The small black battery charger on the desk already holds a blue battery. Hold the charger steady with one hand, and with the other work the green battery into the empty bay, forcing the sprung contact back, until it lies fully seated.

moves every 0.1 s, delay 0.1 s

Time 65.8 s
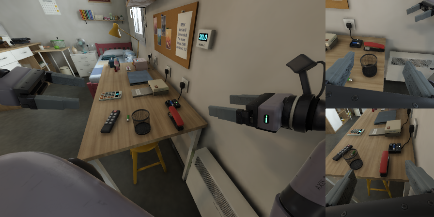C537 R543550315449541576583501555094e563595248 L441541317586536537534514407094e384587268

hold
R498499507502500499500e504499500 L501503507499497501500
R495496517505501498500e510498500 L503508517498492502492
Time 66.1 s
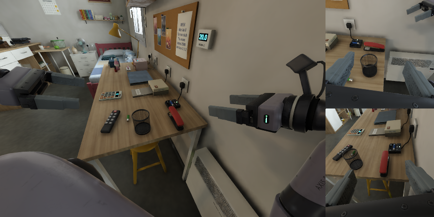C537 R543550316450540576583500555094e564595248 L442541318585536538535514408094e384586268

R492494526508501497500e517496501 L505513525496487503500
R491493532509501496500e517493503 L505517528495485504485
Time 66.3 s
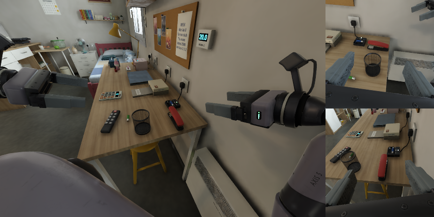C537 R541548321451537579584495554094e567594248 L443544323581539544543513411094e383586268

R491493536510501495500 L505521529494484504500
R491492537511502495500 L505524529494483504482
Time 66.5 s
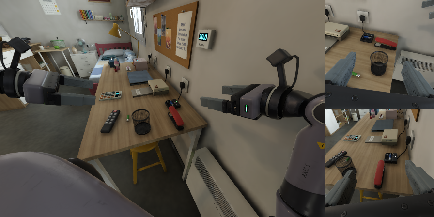C537 R540547329453533582584488553094e569592249 L444548329574544551553510416079e382584267

R490492537511502495500e500491508 L504525527494483504500
R491492537511502494500e506488508 L503525525494483503492
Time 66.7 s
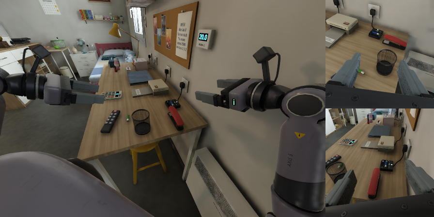C537 R538546334455530584584483551094e569591250 L445552334568547557560509421071e382584267

R492492537511503494500e503488509 L503527524494482503500
R493492537511503494500 L503528523494483503493
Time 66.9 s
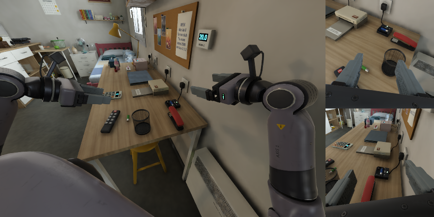C537 R536544345459524588584473547094e570587253 L445560340556553564572507431063e380581266

R492492537511503493500e498486511 L502528522494483502500
R493492538511504493500e502482512 L502529521494483502492
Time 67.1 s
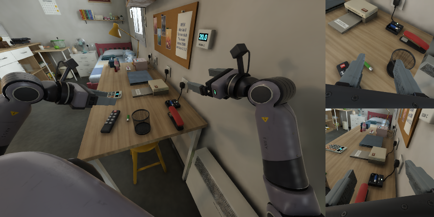C537 R535543351461520590584467544094e570586254 L446564344550556567578506437056e379579267

R493493537510504493500e500482512 L502530520493483501500
R494494537510504493500e500479513 L501530519493483501500
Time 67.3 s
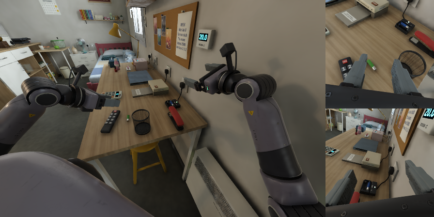C537 R534541359464515592583460539094e570582257 L446570348540559570585505447048e378576269

R494493538510504492500e497477513 L501530518493483501500
R496493538510504492500e491477513 L502530517493483500500
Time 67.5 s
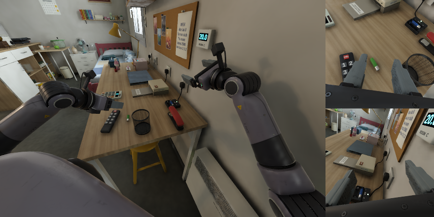C537 R532540366468511594581452534094e570578259 L446577352531563571591503458048e377573272

R496494535509504493500e486479512 L502531516493483500500e501475525
R496496532508504494500 L501530514494484500500e505482525
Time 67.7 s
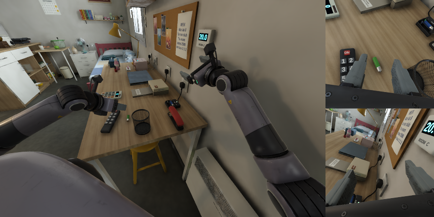C537 R531539374471506595579446528094e568573262 L447584355522567571595501469048e377567277

R497497526506503495500 L501528511495488499500e508496518
R498498521504502497500 L501527510497494499500
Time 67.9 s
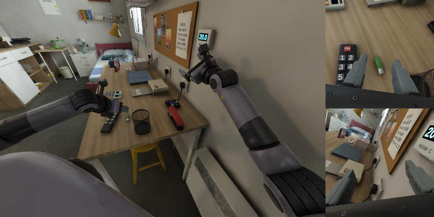C537 R531538382474502597577440522094e564566266 L447591359513570570598500482048e378563284

R499498514502501498500 L502520507
R500499506501501499500
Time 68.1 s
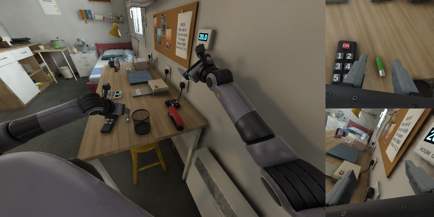C537 R531537385475500597577439520094e563564267 L447595360512571570599500483048e379565285

R500500501
L500500499
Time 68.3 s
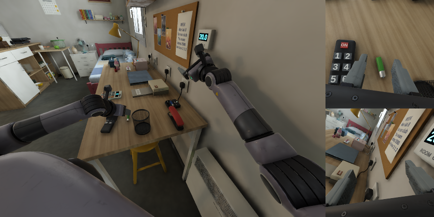C537 R531537386475500597576438519094e562562267 L447596361512571570599500483048e380566285

hold
hold
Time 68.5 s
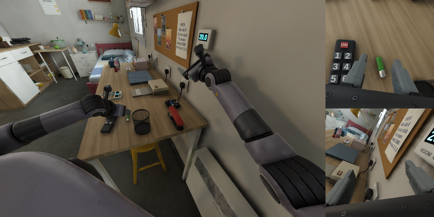C537 R531537386475500597576438519094e562562267 L447596360512571570599500483048e380566285

L503504501500501500500
L507511502500502501500
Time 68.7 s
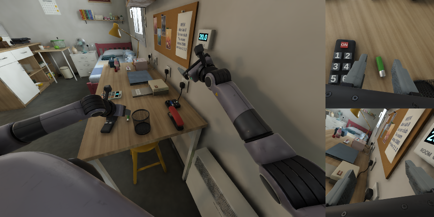C537 R531537386475500597576438519094e562562267 L447596361512571570598500483048e380566285

R500500500 L508517503500503501500
L506519502
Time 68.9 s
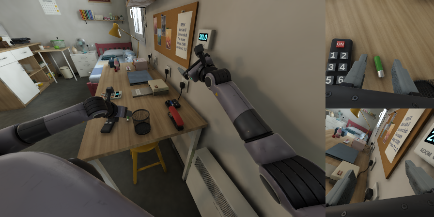C537 R531538386475500597576438519094e562562267 L449599361513571569598500481048e381568285

L503518500500501500500
L501514500
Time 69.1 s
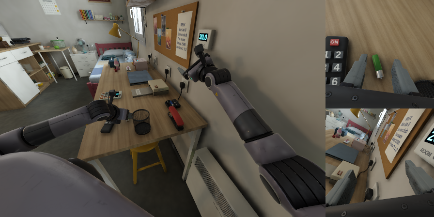C537 R530537386475500597576438520094e562562267 L450604361514571569598501479048e382572285

L500509500
L500504500
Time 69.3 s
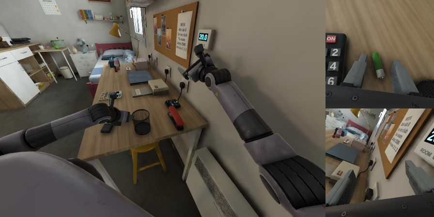C537 R531537386475500597576438520094e562562267 L450606361514571569598501479048e382572284

hold
L500500500500500500460
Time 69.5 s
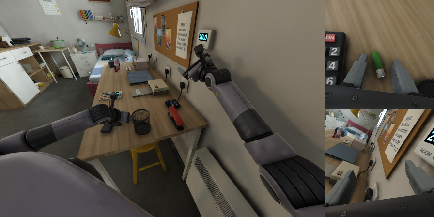C537 R531537386475500597576438519094e562563267 L450607361514571569598501479048e382573284

L500500500500500500460
L500500500500501500460
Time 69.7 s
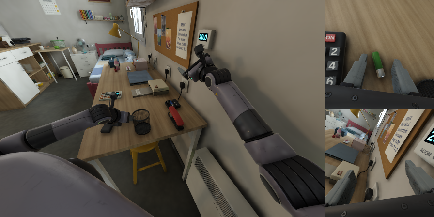C537 R531537386475500597576438519094e562562267 L450607361514571569598501479048e382573284

hold
L500500500500500499481
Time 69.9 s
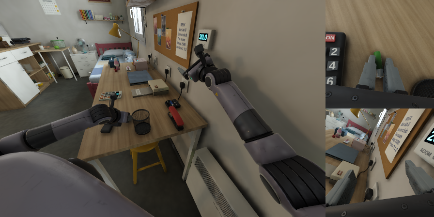C537 R531537386475500597576438519094e562562267 L450607361515571569598501479013e382572284

hold
hold
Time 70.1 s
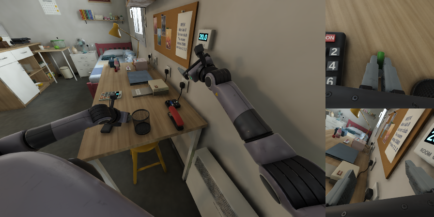C537 R531537386475500597576438519094e562562267 L450607361515571569598500479012e382572284

L500491500
L500477500
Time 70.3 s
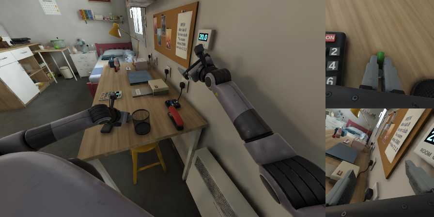C537 R531537386475500597576438519094e562562267 L450606361515571569598500479012e382572284

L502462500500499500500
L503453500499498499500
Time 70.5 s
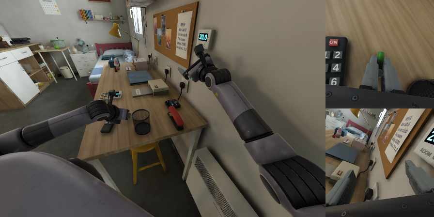C537 R531537386475500597576438519094e562562267 L450600361515571569598500479012e382570285

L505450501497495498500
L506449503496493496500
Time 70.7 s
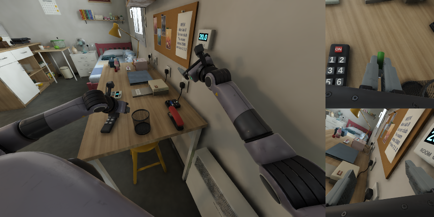C537 R531537386475500597576438519094e562562267 L451590362514571569598499481012e382568288

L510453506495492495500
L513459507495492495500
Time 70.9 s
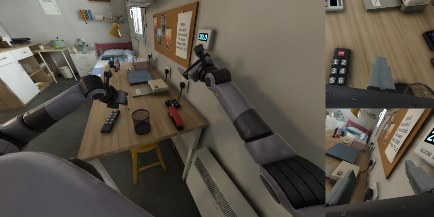C537 R531537386475500597576438519094e562562267 L453579363512573567599495488000e386568293

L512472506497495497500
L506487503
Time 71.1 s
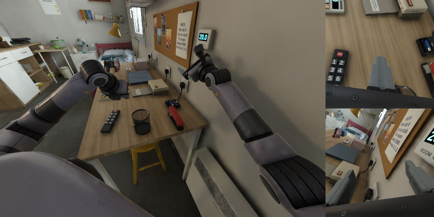C537 R531537386475500597576438519094e562563267 L456571364511575565599491493000e393568300

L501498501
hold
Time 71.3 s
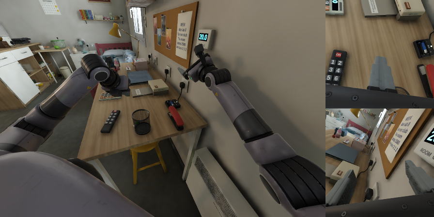C537 R531537386475500597576438519094e562562267 L456570364511575565599491494000e396568304

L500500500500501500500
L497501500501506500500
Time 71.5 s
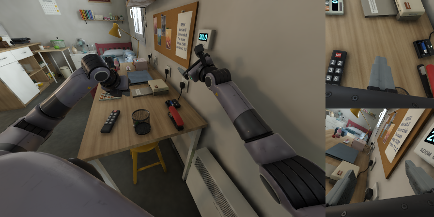C537 R531537386475500597576438519094e562562267 L456570364511575565599491493000e396568303

L495503500502513500500
L494504500502518500500
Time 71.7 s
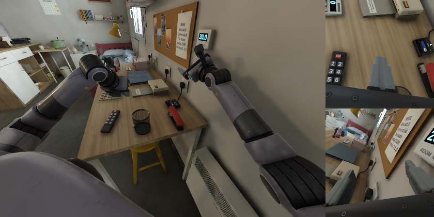C537 R531538386475500597576438519094e562562267 L456570365515575565599491488000e395568302

L494504499502519500500
L495505499503519500500
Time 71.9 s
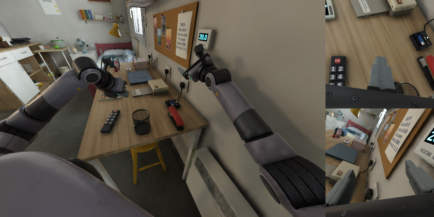C537 R531537386475500597576438519094e562562267 L454571364525574562595491471000e387565296

L496506498503519500500
L497507497503519500500
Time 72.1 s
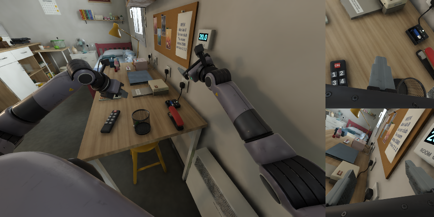C537 R531537386475500597576438519094e562562267 L453572364532573561592492461000e384564293

L497508497503518500510
L498510497502519500508
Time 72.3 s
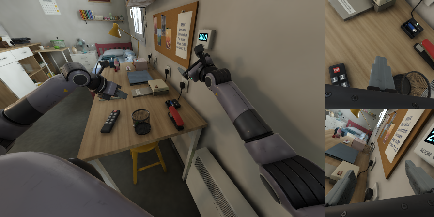C537 R531537386475500597576438520094e562562267 L453574363540571557585493449000e382564289

L499510496502519499515
L500509496503519499500
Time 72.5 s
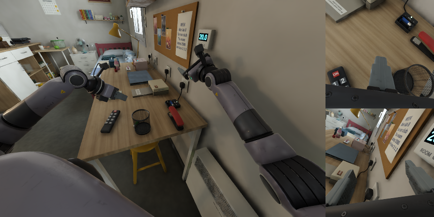C537 R531537386475500597576438520094e562562267 L452576363548571552577493437000e381567287

L501509495503519499515
L502510495502519499500
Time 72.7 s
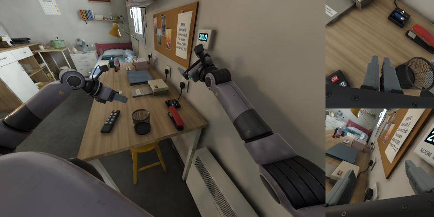C537 R531537386475500597576438519094e562562267 L452578361557569544566494425025e382571285

L502510494502519499510
L502510494502519499500
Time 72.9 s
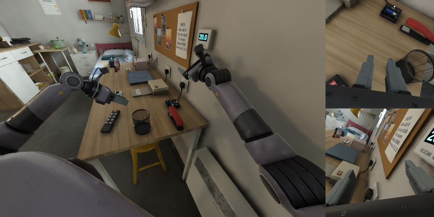C537 R531537386475500597576438519094e562562267 L453581360564568537554494416035e383573284

L502510494502519499510
L503509495502519499500
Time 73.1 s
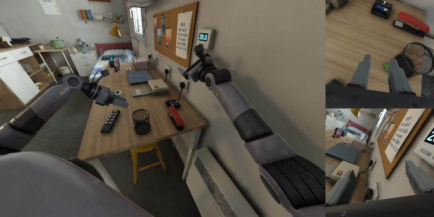C537 R531537386475500597576438519094e562562267 L453582359568567530545495411045e383573285

L504510494502519498511
L504509494502519498500
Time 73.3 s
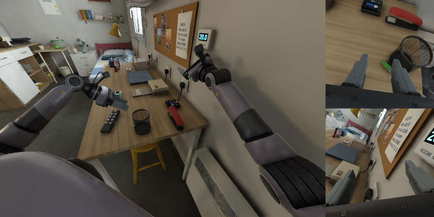C537 R531537386475500597576438519094e562562267 L454585358573566519529496404056e385574287

L503510493502519498510
L503509494502519498500
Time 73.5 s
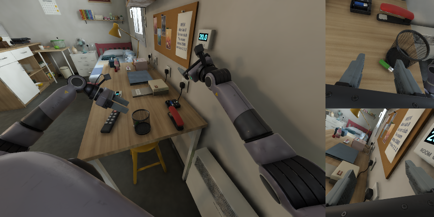C537 R531537386475500597576438519094e562562267 L455586357576564512519496402066e386575287

L504509494502518498510
L504509494501518498500
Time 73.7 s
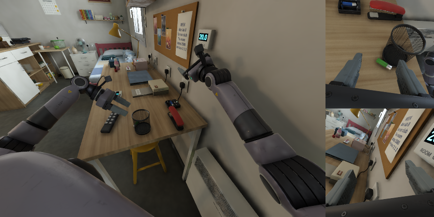C537 R531537386475500597576438519094e562562267 L456589355578563500502498400076e389576291

L503509493501519498508
L503510494501519498500
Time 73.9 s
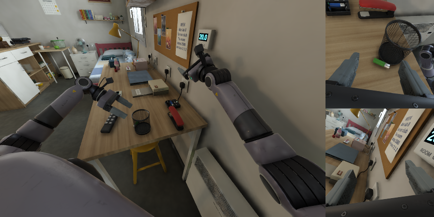C537 R531537386475500597576438519094e562562267 L456590354578562492492498400085e390576292

L504510494501518498500
L504509494501518498500
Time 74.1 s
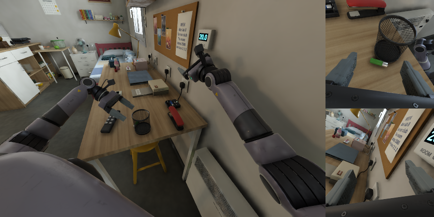C537 R531537386475500597576438519094e562562267 L457593353577561481477499403084e393577295

L504508494501517498500
L505510495500513499500e509497510
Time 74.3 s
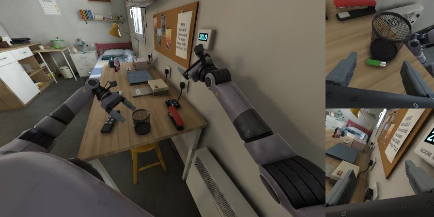C537 R531537386475500597576438519094e562562267 L458595351575559469462500407084e399577300

L506512495500508500500e504498505
L504509497500504500500
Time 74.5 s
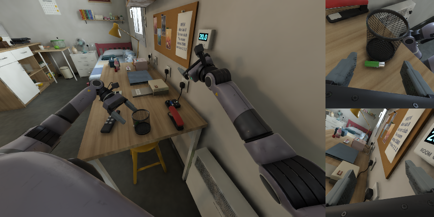C537 R531537386475500597576438519094e562562267 L459597350572559464456500410084e399577301

hold
hold
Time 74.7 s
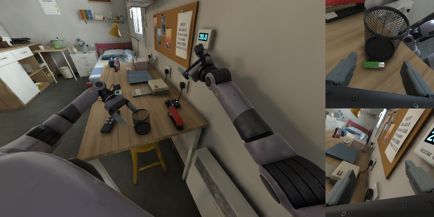C537 R531537386475500597576438519094e562562267 L459598349572559463455500411084e400577301

hold
L503505497500495500510
